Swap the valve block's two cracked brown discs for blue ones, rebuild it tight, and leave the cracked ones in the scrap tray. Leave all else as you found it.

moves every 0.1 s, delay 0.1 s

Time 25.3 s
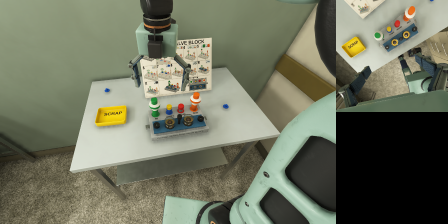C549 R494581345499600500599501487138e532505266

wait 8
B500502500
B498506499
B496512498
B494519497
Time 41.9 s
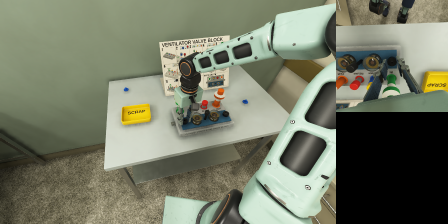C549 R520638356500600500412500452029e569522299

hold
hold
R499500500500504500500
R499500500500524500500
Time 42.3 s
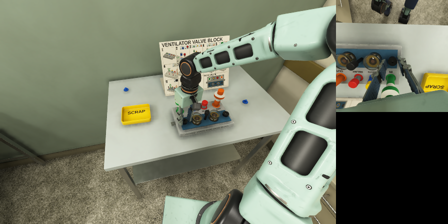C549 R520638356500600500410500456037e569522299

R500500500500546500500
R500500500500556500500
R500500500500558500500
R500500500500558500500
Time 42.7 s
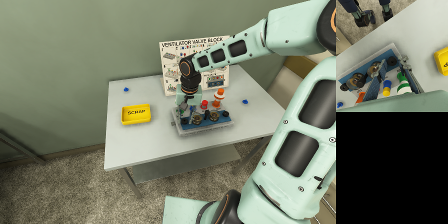C549 R520638356500600500404500527037e560517296

R500500500500558500500
R500500500500558500500
R500500500500557499500
R500500500500558499500
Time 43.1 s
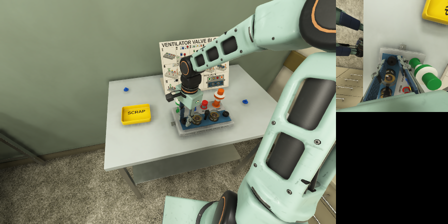C549 R520638356500600500458500591037e552514294

R500500500500558500500
R500500499500557500500
R500500499500557500500
R500500500500558500500
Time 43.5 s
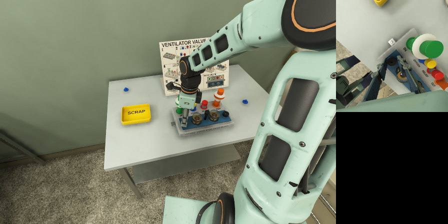C549 R520638356500600500542500591037e545513293

R500500500500559500500e492499498
R500500500500558500500
R501500499500557500500
R499500499500558500500
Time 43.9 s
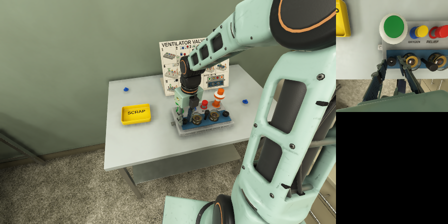C549 R520638356500600500596500527037e541512292

R499500500500559500500
R500500500500558500500
R500500500500558500500
R500500500500558500500
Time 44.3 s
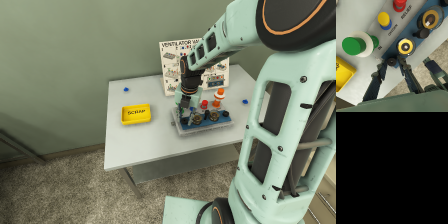C549 R520638356500600500583500444037e537512291

R500500500500558500500
R500500500500558500500
R499500500500558500500
R499500500500558499500
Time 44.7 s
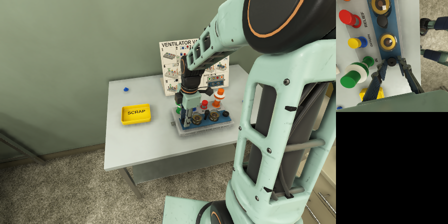C549 R520638356500600500509500400037e533511290

R500500500500558499500
R500501500500558500500
R500501500500558500500
R500500500500558500500
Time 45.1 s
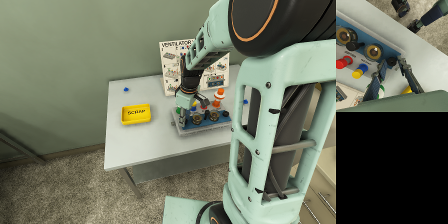C549 R520638356500600500430500428037e528512290

R500499500500555500500
R500500500500537499500
R500500500500518499481
R500500500500507500500
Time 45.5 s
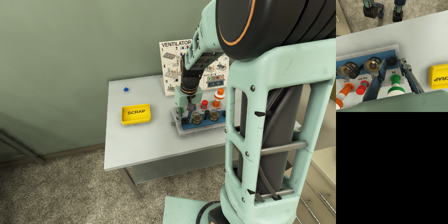C549 R520638356500600500403500477037e525512289

hold
hold
hold
hold
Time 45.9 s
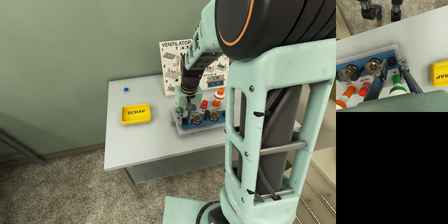C549 R520638356500600500402500479027e525512289

hold
hold
R500500500500475500500
R500500500500451500500e512499502
R500500500500443500500
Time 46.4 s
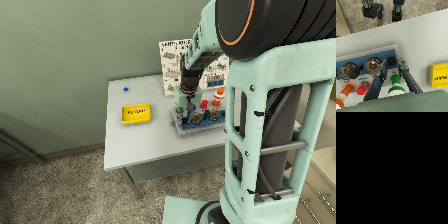C549 R520638356500600500416500446027e528512290

R500500500500442501500
R500500500500442501500
R500500500500442501500
R500500500500442500500
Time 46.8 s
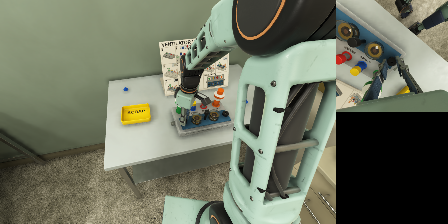C549 R520638356500600500487500401027e532511290

R500500499500442500500
R500500499499442500500
R500500499499442500500
R500500499499441500500
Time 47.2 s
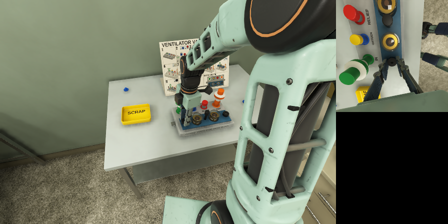C549 R520638356500600500558500419027e536512291

R500500499499442500500
R501500499499442500500
R501500499500441500500
R501500499500441500500
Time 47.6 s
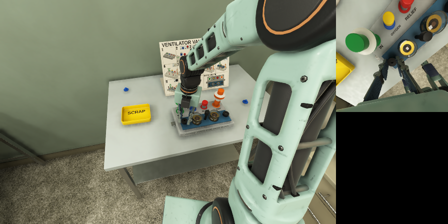C549 R520638356500600500600500492027e540512291

R501500500499442500500
R501500500499442500500
R501500500500442500500
R501500500500442500500
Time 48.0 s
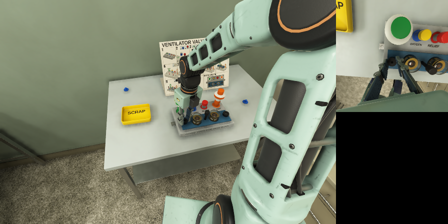C549 R520638356500600500570500571027e544512292

R501500500499442500500e517504505
R501500500500442500500
R501500501500441500500
R501500501500442500500
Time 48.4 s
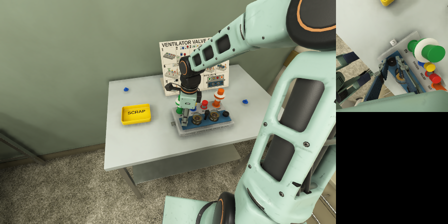C549 R520638356500600500480500598027e551514294

R501500501500442500500
R501500501500442500500
R501500501500442500500
R501500501500443500500
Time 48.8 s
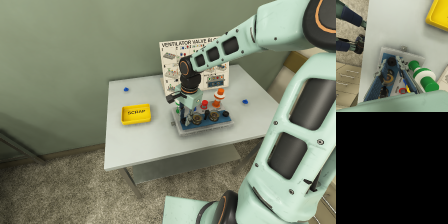C549 R520638356500600500418500557027e558516296

R501500501500441500500
R501500501501442500500
R501500501501446500500
R501500501500463500500e519512507
